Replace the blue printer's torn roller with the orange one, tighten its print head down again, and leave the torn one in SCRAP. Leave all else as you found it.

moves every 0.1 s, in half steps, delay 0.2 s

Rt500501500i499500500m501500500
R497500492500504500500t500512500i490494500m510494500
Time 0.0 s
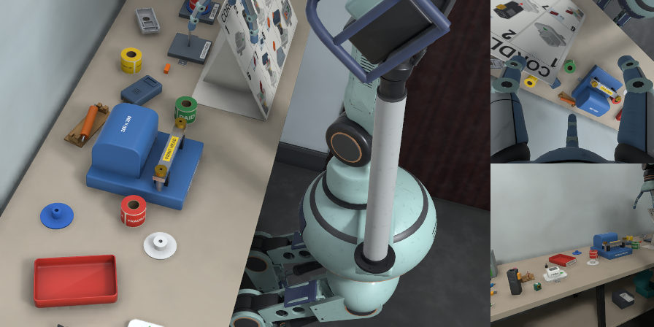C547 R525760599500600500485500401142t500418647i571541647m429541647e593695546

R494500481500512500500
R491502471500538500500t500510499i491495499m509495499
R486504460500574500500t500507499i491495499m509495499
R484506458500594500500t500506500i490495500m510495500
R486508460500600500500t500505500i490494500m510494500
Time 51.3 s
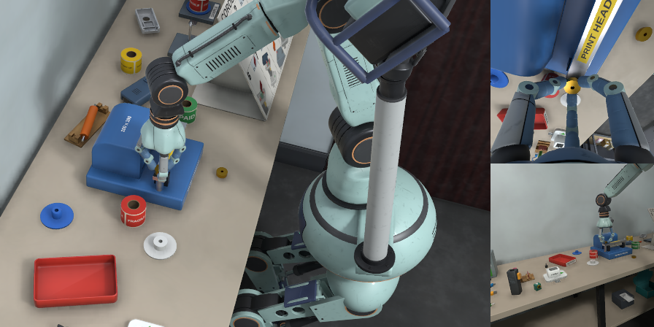C547 R496808526500600500597500474021t500481646i516509646m484508646e568702546

hold
hold
Rt500509496i489492494m512496494
Rt500503499i496497498m504498498
Rt500499500i501501500m499500500
Rt500497500i503501500m497501500
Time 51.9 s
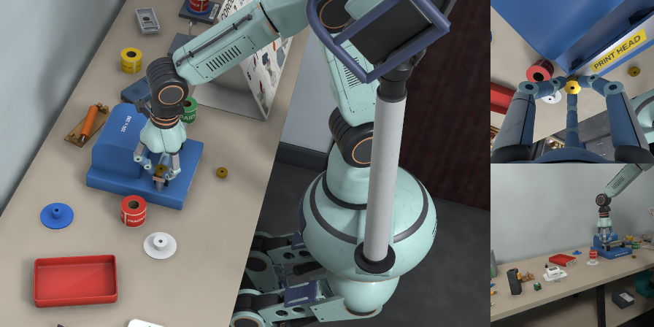C547 R496808526500600500599500516022t500481646i517509646m484509646e568702546

Rt500497500i503501500m498502500
Ri502501500
hold
hold
R500500498500504500500t500499500i501501500m498501500
R500500498500526500500
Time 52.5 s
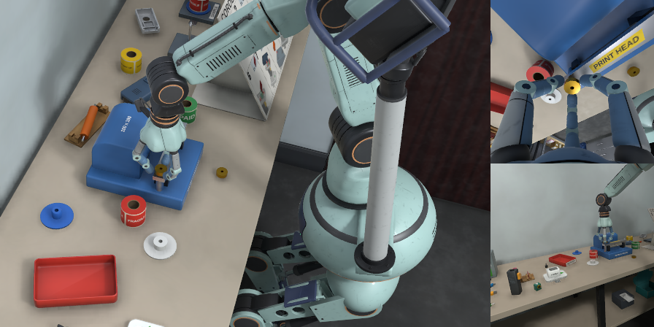C547 R496808526500600500599500515029t500477646i520511646m481511646e568702546

R500500500500552500500t500498500i501501500
R500500500500580500500m498501500
R500500500500604500500
R500500500500616500500
R500500500502618500500i501501501
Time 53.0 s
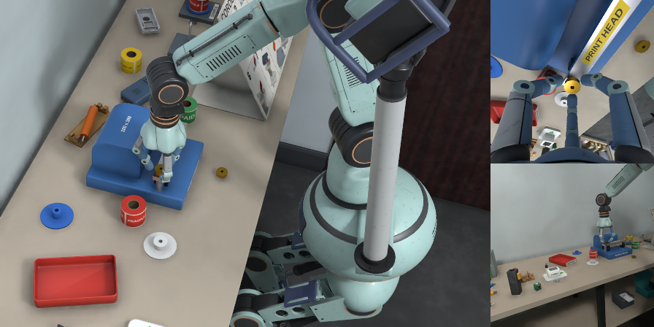C547 R496808526500600500595500468033t500475646i521512646m479512646e568702546

R500500500502618500500
R500500500500618500500
R500500500500618500500
R500500500500618500500
R500500500500620500500
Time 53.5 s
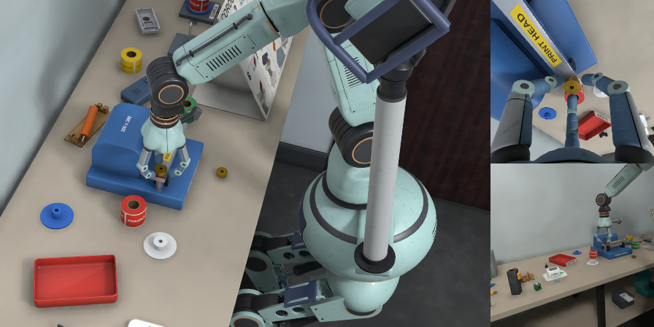C547 R496808526500600500514500401034t500475646i522513647m478512646e568702546

R500500500500618500500
R500500500502616500500
R500500500502616500500
R500500500500616502500
R500500500500616502500
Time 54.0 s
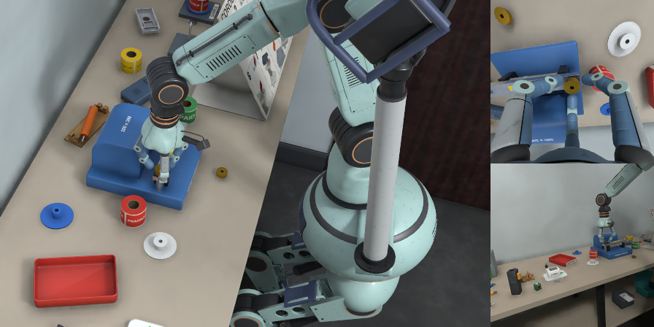C547 R496808526500600501416501445035t500475646i522513647m478512646e568702546

R500500500500618500500
R500500500500618500500
R500500500500618500500
R500500500500618500500
R500500500500616502500
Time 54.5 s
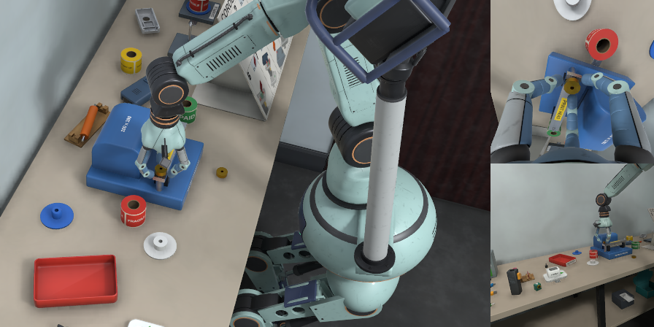C547 R496808526500600500414500551035t500475646i522513647m478512646e568702546

R500500500502616502500
R502500500500616500500
R500500500500616500500
R500500500500616500500
R500500500500618500500
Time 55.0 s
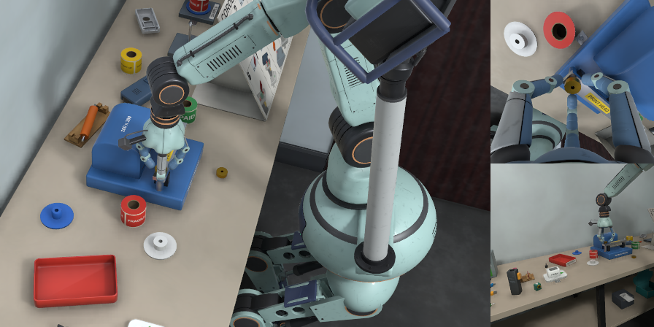C547 R497808526500600500508500600035t500475646i522513647m478512646e569702546

R500500500500618500500
R500500502500608500500
R500500502500568500500
R500500500500522500500
hold
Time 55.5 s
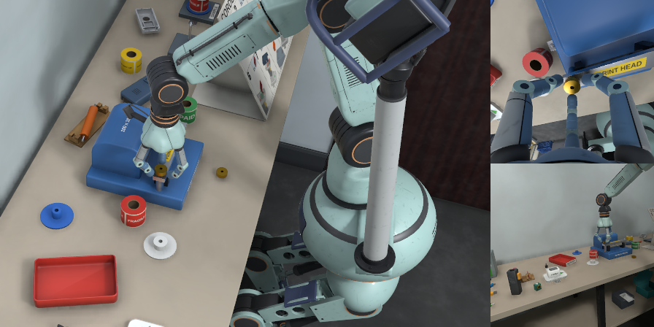C547 R496808526500600500590500544035t500475646i522513647m478512646e569702546

hold
Rt500505501i494497500m504498501
Rt500511501i489494500m509495501
Rt500511500m510494500
Rt500503498i495497497m505497497
Rt500507495i489493493m510494494
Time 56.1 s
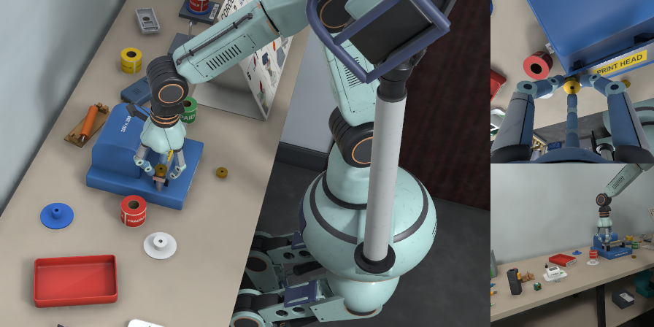C547 R496808526500600500592500540026t500480647i518510647m481511647e569702546

Rt500512493i484490490m515491491
R500500500502496500500t500510495i488492493m511494494
R500500498502476500500t500509496
R500498498500450500500
R500498500500420500500
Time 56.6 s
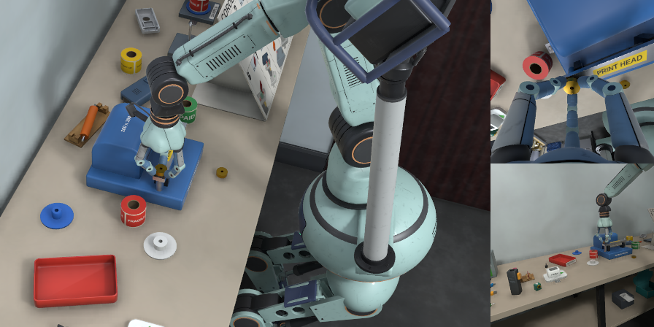C547 R496808526500600500591500541021t500481646i515509647m484510646e568702546

R500500500500396500500i487492493m510493494
R500498500498384500500t500511495i486491492m512492493
R500498500498384498500t500512494i484489490m514491492
R500500498500384498500t500513494i483489490
R500498498500382500500m515490491
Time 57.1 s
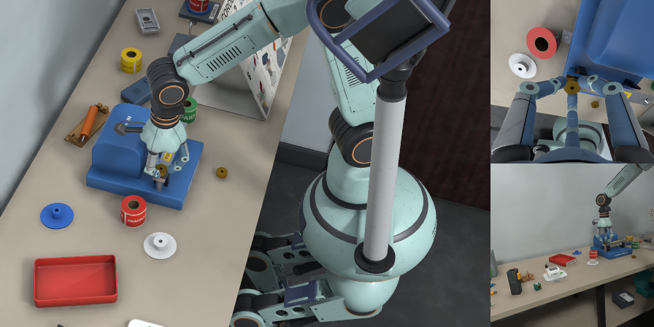C547 R496808526500600500534500594021t500482646i516510647m484510646e569702546

R502498500500384500500i484488490
R502498500500384500500
R500498500500384498500
R500498500500380498500
R502498500498382500500
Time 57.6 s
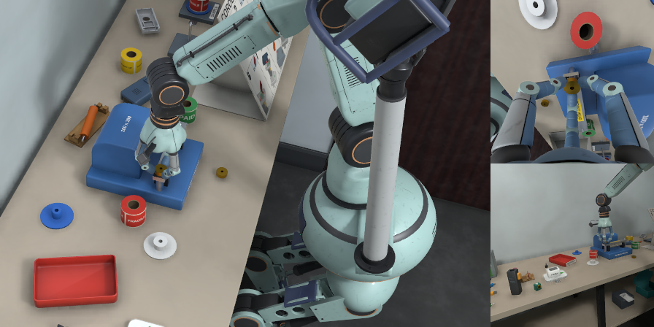C547 R496808526500600501431499573021t500482646i515510646m484509646e569702546

R502500500498382500500
R500500500500384498500
R500498500502382498500
R502498500500384500500
R502500500500382500500
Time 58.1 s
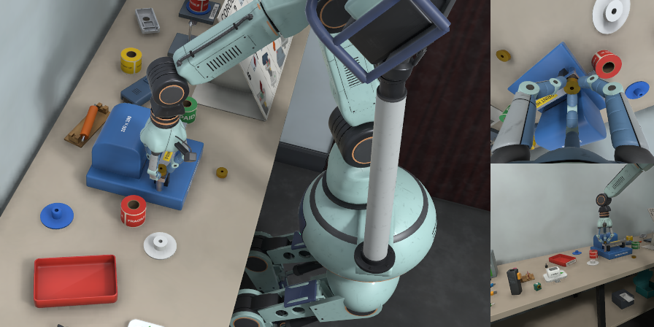C547 R496808526500600500405500469021t500482646i515509646m484509646e568702546

R500500500500382500500
R500498500500382498500
R500498502500382498500
R500500500500382500500i485487491
R500500500500384500500
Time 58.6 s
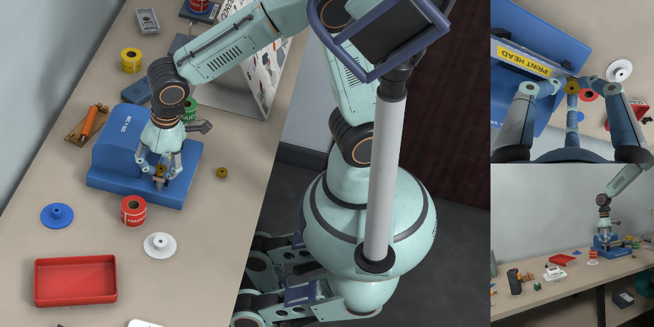C547 R496808526500600501485501401021t500482646i515509646m484509646e569702546

R500500500500384500500
R500500500500382498500
R500500500500384498500
R500500500498384500500
R500500500498392500500i484488490m514490492
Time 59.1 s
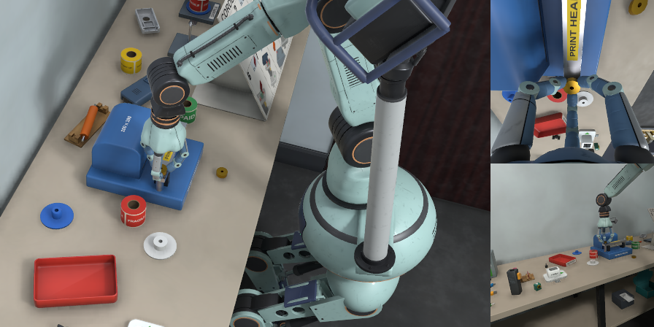C547 R497808526500600501583500444021t500481646i516509646m484509646e568702546

R500500500500432500500
R498500500500476500500
hold
hold
Rt500510495i488490493m510492494
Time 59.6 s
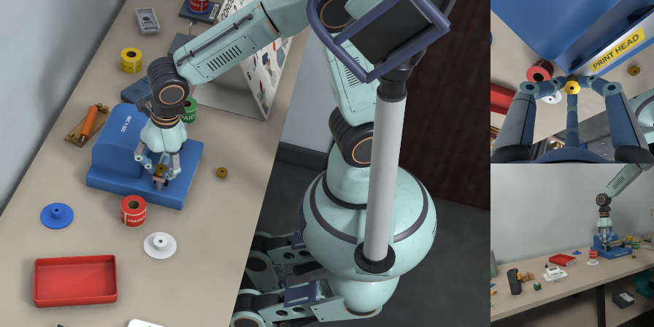C547 R497808526500600500599500515021t500482646i516509646m484509646e569702546

Rt500503499i496497498m504497499
Rt500499500i501501500m499501500
Rt500497500i503501500m497501500
R500500500t500495500i504502500m496502500
Rm497501500
Rt500498500i503501500
Rt500499500i502501500
R500500500500504500500m499501500
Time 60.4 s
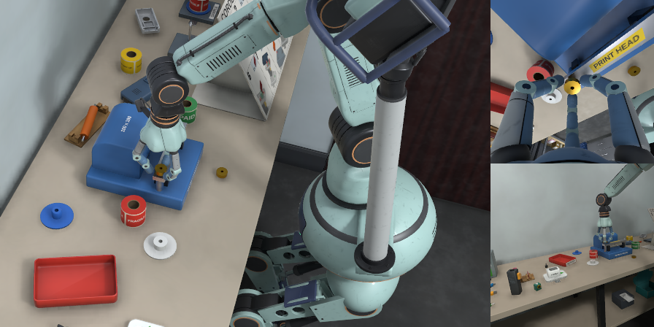C547 R496808526500600500599500515031t500476646i520511647m480512646e569702546

R500500500500524500500
R500500500500552500500
R500500500500582500500
R500500500500604500500
R500500500502614500500
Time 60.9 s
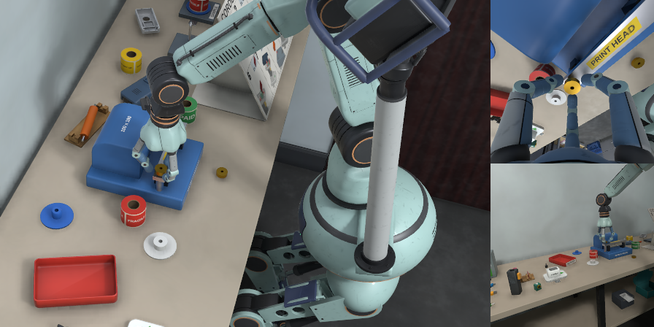C547 R496808526500600500600500494034t500476646i522512647m479512646e569702546

R500500500502618500500
R500500500500616500500
R500500500500618502500
R500500500500618502500
R500500500500616500500
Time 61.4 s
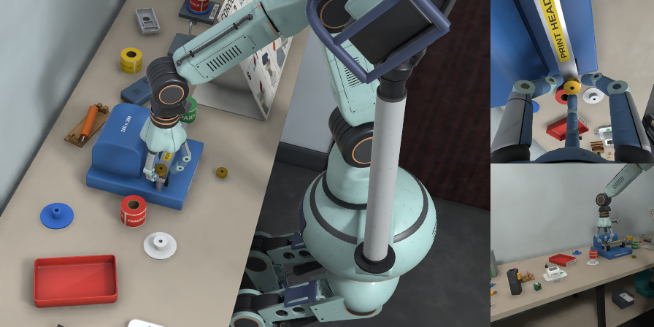C547 R496808526500600500545500411034t500476646i522512647m479513646e569702546

R500500500500618500500
R500500500500620500500
R500500500500616500500
R500500500500616500500
R500500500500618500500
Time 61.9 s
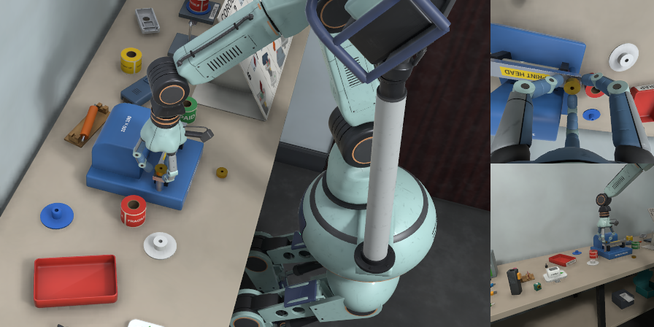C547 R497808526500600501439500421034t500476646i522512647m479513646e569702546

R500500500500618500500
R500500500500616500500
R500500500502616502500
R500500500502616502500
R500500500500616500500
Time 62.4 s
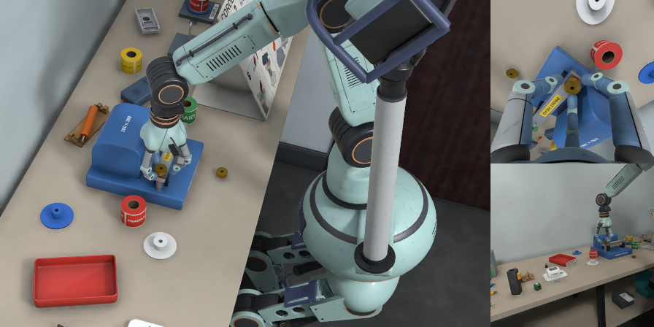C547 R496808526500600500402500520034t500476646i522512647m479513646e568702546

R500500500500616500500
R500500500500618502500
R500500500500616502500
R500500500500616500500
R500500500500618500500
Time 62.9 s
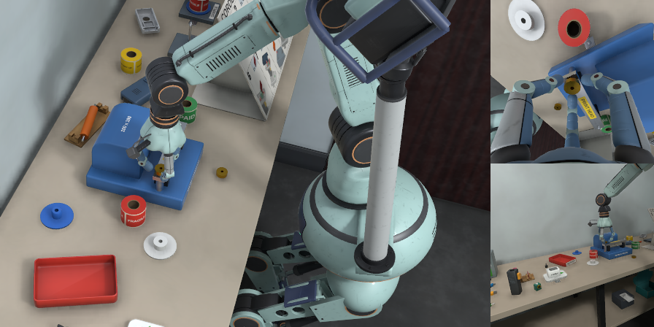C547 R496808526500600501475499597034t500476646i522512647m479513646e568702546

R500500500500616500500
R502500500500616500500
R500500500502610500500
R500500500502570500500
hold
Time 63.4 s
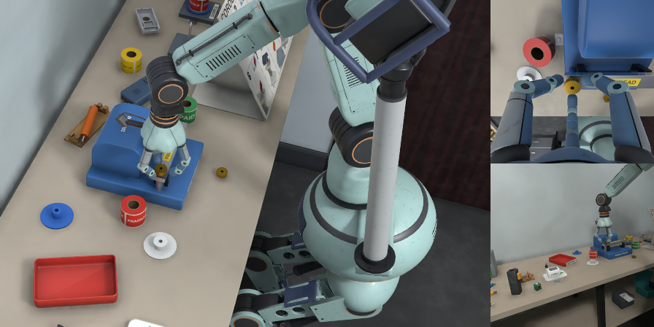C547 R497808526500600500575500566034t500476646i522512647m479513646e568702546

hold
hold
Rt500511500i490494500m510494500
hold
Rt500502499i497498498m502498499
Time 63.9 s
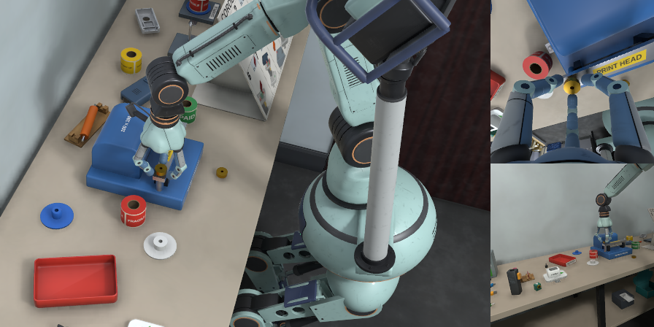C547 R497808526500600501591499540033t500476646i521512647m479512646e568702546

Rt500504496i493496495m505497496
Rt500510494i487493491m512493492
R500500500t500513494i484491491m515491491
R500498500500488500500m514492492
R500498500500464500500
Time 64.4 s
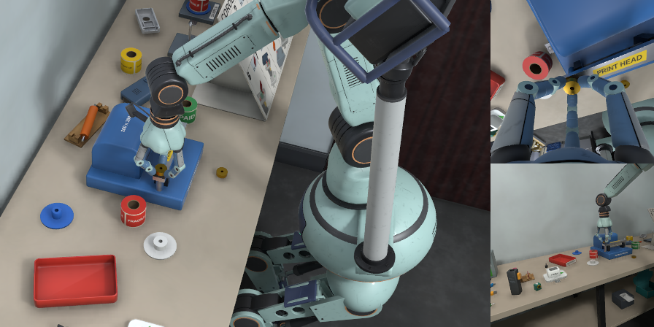C547 R496808526500600501591499541022t500481646i516509646m484509646e568702546

R500498500500434500500
R500498500500404500500
R500498500500388500500
R500498500498382500500
R500498500498384500500
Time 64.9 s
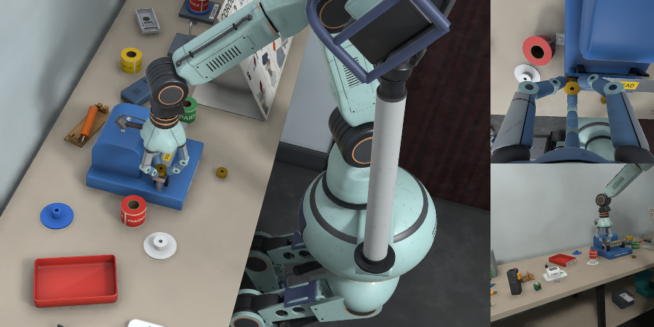C547 R496808526500600501553499585021t500481646i516509646m484509645e568702546

R500498500500384500500
R500498500500382500500
R500498500500384500500
R500498500500380500500
R500498500500380500500
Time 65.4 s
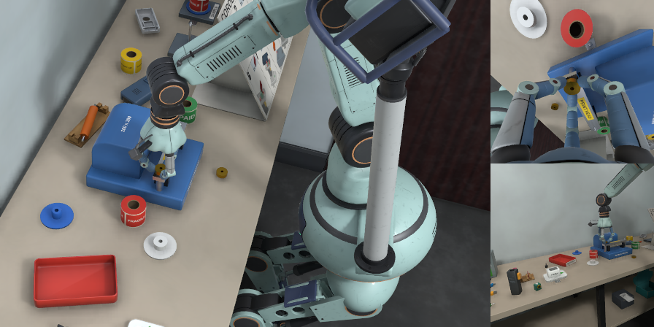C547 R496808526500600500449499586021t500481646i516509646m484509645e569702546

R500498500500384500500
R500498500500384500500
R500498500500382498500
R500498502500382498500
R500498500500384500500
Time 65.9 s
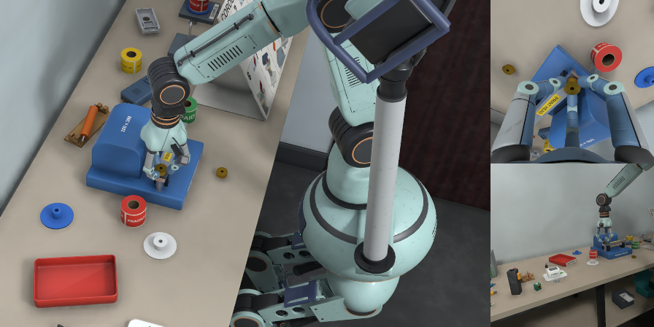C547 R496808526499600500400499490021t500481646i516509646m484509645e569701546

R500498500500382500500
R500498500500382500500
R500498500500384500500
R500498500500384500500
R500498500500382500500
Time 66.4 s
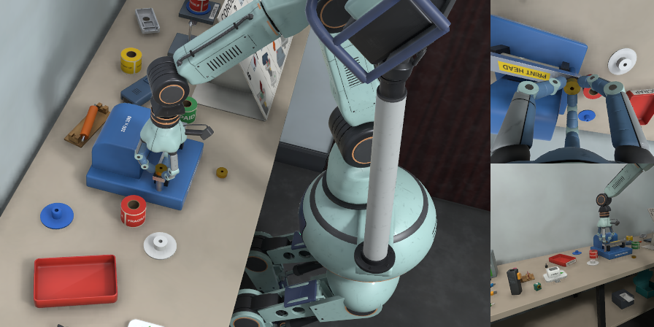C547 R496808526500600500465500407021t500481646i516509646m484509645e569702546

R500500500500382500500
R500500500500384498500m514491492
R500498500500384498500
R500498500500382500500
R500498500500384500500
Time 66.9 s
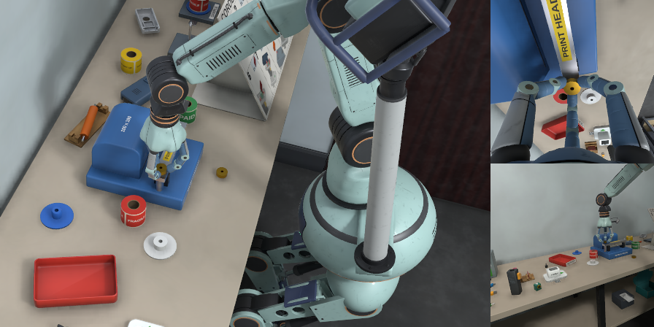C547 R496808526500600500569500428021t500481646i516509646m484509645e568702546

R500496500500382500500
R500496500500408500500
R502498500500458500500
hold
R500500500t500509496i488494495m511492494
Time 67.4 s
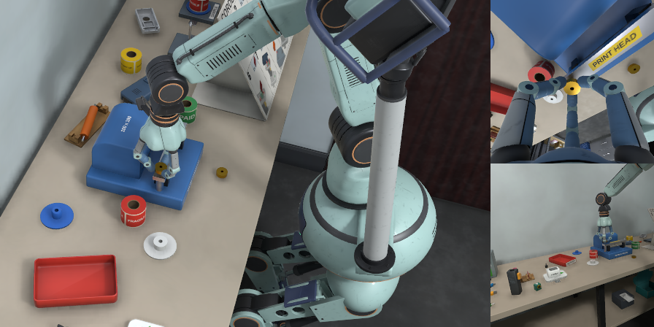C547 R496807526500600501599500515021t500481646i516509645m484509645e569702546

Rt500507496i491496496m508494495
hold
hold
R500500502i491495496m509494495
hold
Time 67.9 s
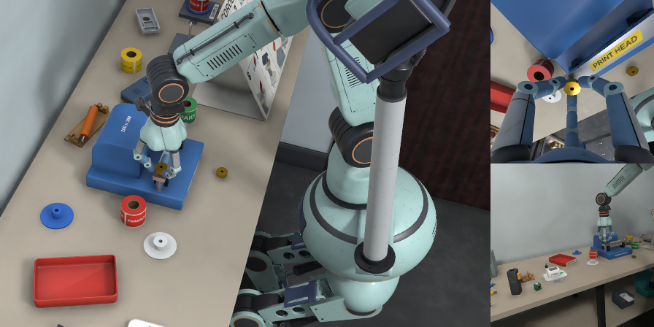C547 R496807526500600501599500516022t500481645i516509646m483509645e569701546

hold
hold
R500486500
R504474500500506500500
R522472498500528500500
R543478494500554500500t500507497i492494495
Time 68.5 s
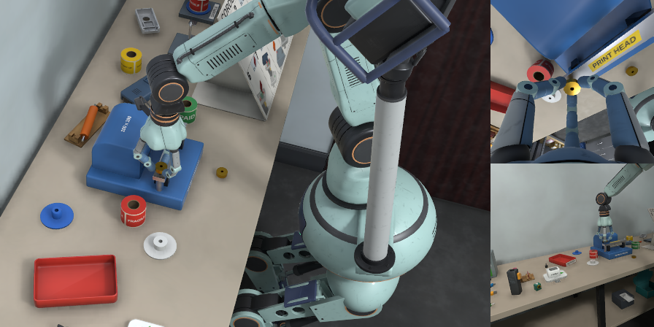C547 R496806526500600501599500516022t500481645i516509646m483509645e569701546

R559488494500580500500t500508497i491493495m510494495
R565496493500596500500t500509496i489493494m512493494
R567500493500604500500t500511495i487492493m514492493
R567502493500606500500t500512495i486492493m514491492
R563512495500606500500
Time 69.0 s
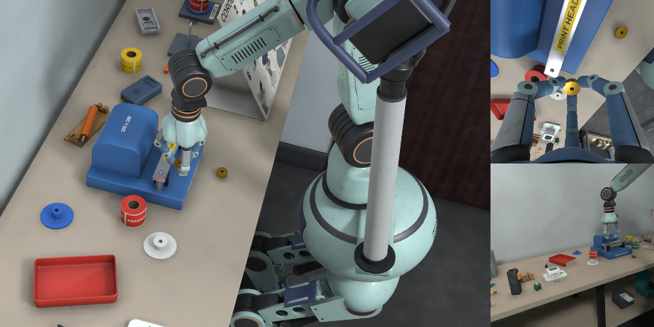C547 R509801525500600500591500459022t500481645i516508646m484509645e581697549

R557526494500604498500
R541542496500604498500
R526556497500608500500
R512564499500606500500
R504566500498604500500
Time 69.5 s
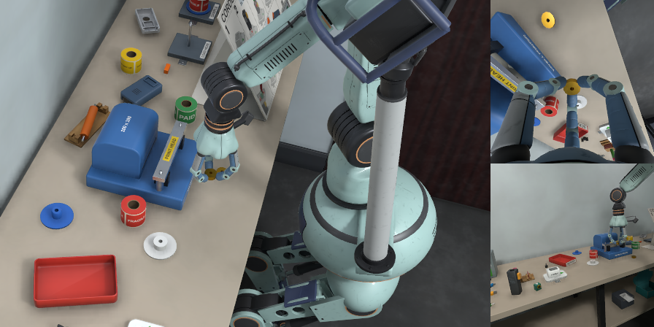C547 R524807523500600501515501401021t500481645i516508646m484509645e590696552

R500566500500598500500
R500564500500586500500
R500550500500552500500
R502536500500522500500
R502524500t500510496i489494494m511493494
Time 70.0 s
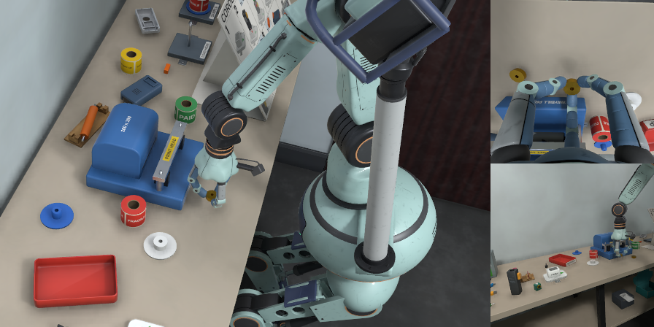C547 R526825523500600500429500430021t500481645i516508646m484509645e578698547

R500516500t500507497i492495496m509494496
R500508500
R500502500
hold
hold
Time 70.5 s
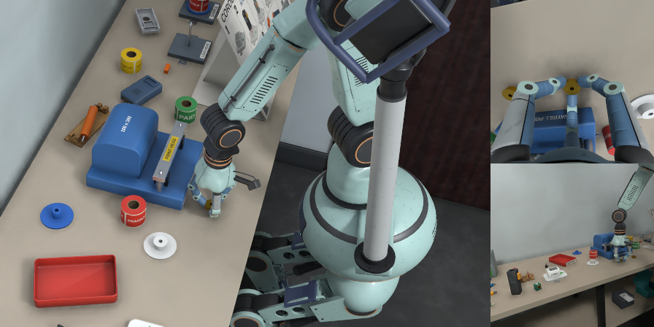C547 R526832523500600500422500437022t500481646i516508646m484509645e573700546

Rt500504498i496498498m505497498
Rt500501500i499500500m501500500
Rt500498500i502501500m498501500
Rt500496500i503502500m496502500
Rt500489500i510506500m490505500
Rt500487500i512507500m489507500
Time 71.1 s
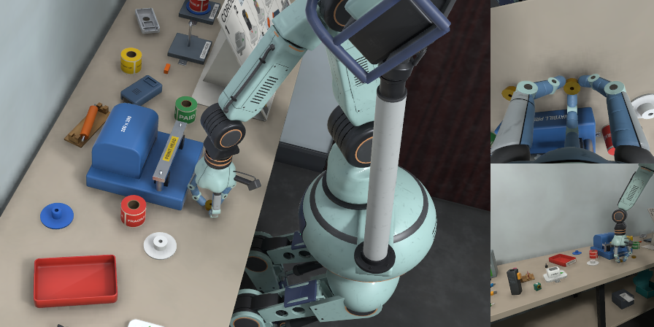C547 R526832523500600500422500437025t500479646i518509646m482510646e573700546

Rt500491501m491505501
hold
Ri502502501m498502501
Rt500499500m498502500
Rm498502500
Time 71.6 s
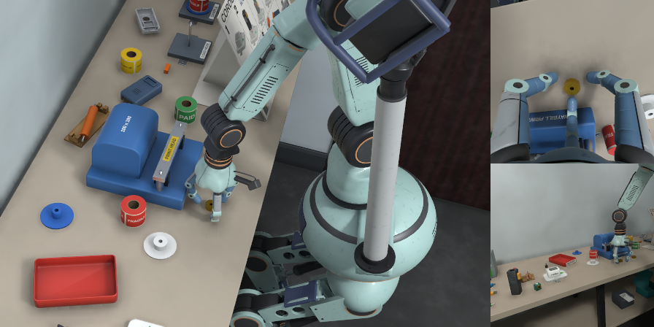C547 R526832523500600500422500437052t500466647i530517646m471516647e573700546

hold
R498494500m497502500
R498484500
R498466500500504500500
R500444500500514500500
R500428502500526500500m500500501
R498422504500536500500m501499500
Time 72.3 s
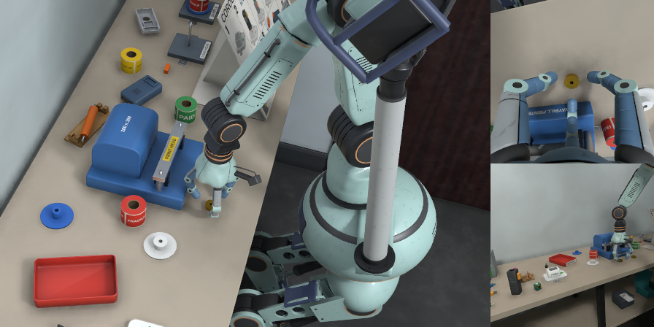C547 R526826523500600500421500439055t500465647i530517647m469518646e576699547

R485424510500542500500
R469432525500544500500
R450448539500548498500
R434468553500550498500
R425488560500552500500
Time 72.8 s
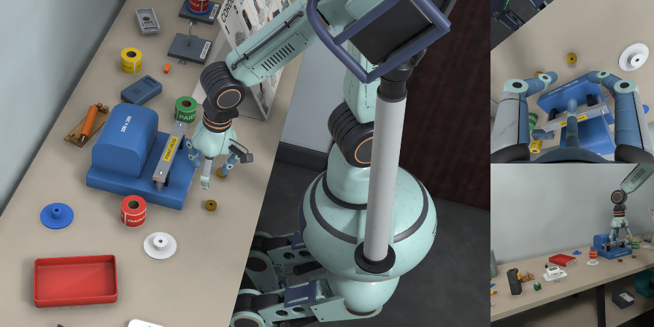C547 R521806527499600500404499472054t500465647i530517647m470517646e590696551

R425498560502552500500
R434504555502542500500
R447510545502528502500
R463522530502516502500
R480536514
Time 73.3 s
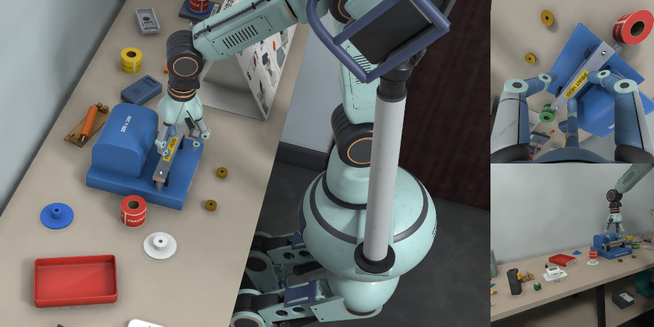C547 R503804543501600500401501516054t500465647i530517647m470517646e579698550

R493538505
R500528502500500502500
R502516500
hold
hold
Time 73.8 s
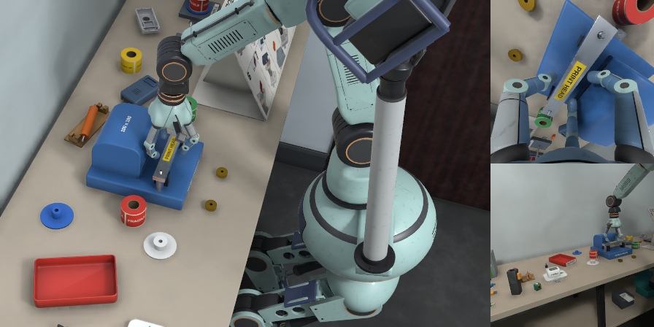C547 R499811546500600500402500521054t500465647i530517647m470517646e571701550

hold
R500500500t500512500i489494500m510494500
hold
Rt500511500i489494500m510494500
Rt500502499i497498498m502499499
Rt500505497i495495496m505496497
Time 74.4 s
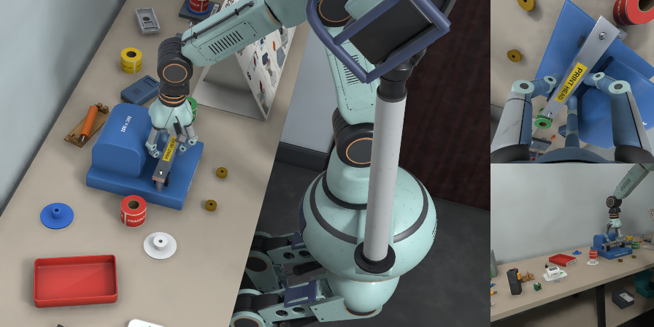C547 R499812546500600500402500521038t500473647i523514648m477514647e571701550

Rt500507496i494494495m506495496
R500496500i495494497
R500488500t500511497i494493498m506494498
R500480500
R500474500t500510497i495493498m505494498
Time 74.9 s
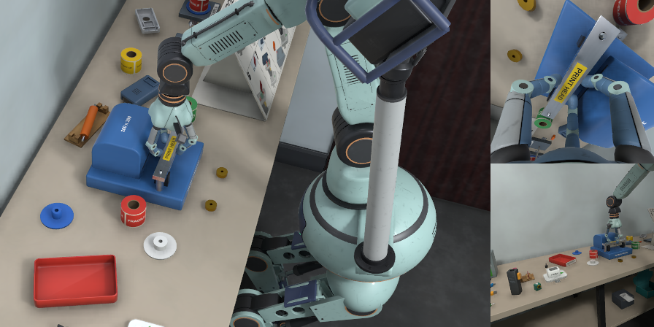C547 R499811546500600500402500521034t500473646i520513645m480513645e571701550

R502468496
R509462491
R527470475i496492497m504493497
R551484451
R567496435
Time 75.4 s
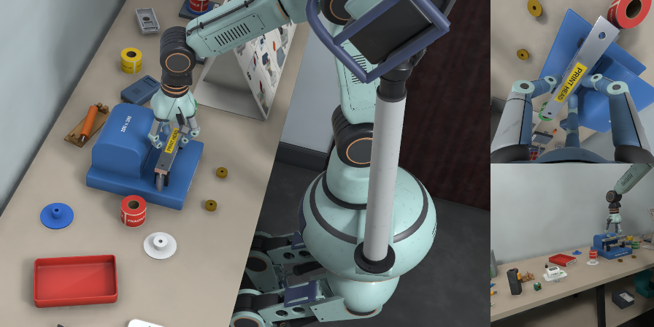C547 R500803544499600500402499521033t500474647i520513646m480513646e575699550

R574498429i492495496m507495497
R574500429500500498500
R576500428
R576502428i495493498m505495498
R574504429
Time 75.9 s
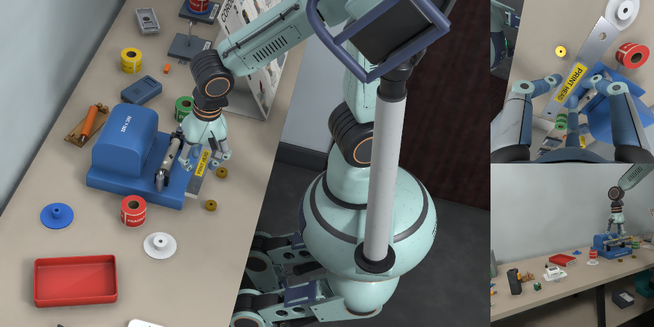C547 R519802526499600501402499521031t500474647i517513645m482513645e589696551

R567520437
R551544451
R531564469i494494497
R514578485
R504580496
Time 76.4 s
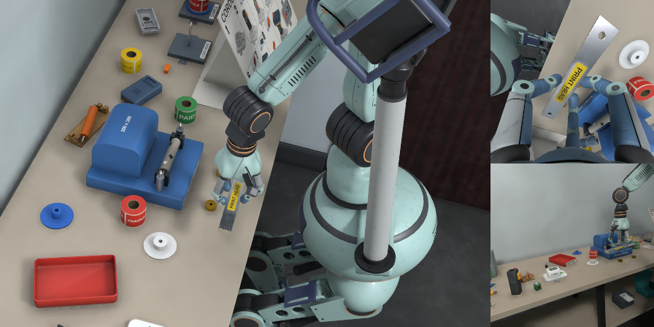C547 R536809510499600501402499521031t500474647i517513646m482513645e592695554

R502570500
R502556500
R500542500
R500528500
R502518500
